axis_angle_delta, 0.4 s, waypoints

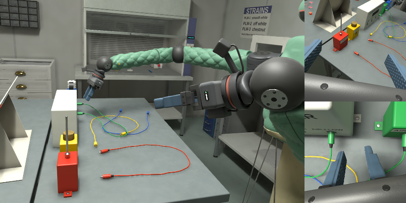R 722 -852 119, 48 -4 -88, -9 -100 0, 33. L 861 25 362, 20 -91 -37, -98 -19 -7, 110. Camera 1222 410 512, -58 -76 -28, -81 58 7

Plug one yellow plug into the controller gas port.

right position: 3.7 15.3 0.4; rotation: 0.03 -0.21 0.98 27.5
left position: 0.0 0.0 0.0; rotation: 0.53 0.54 0.65 0.1
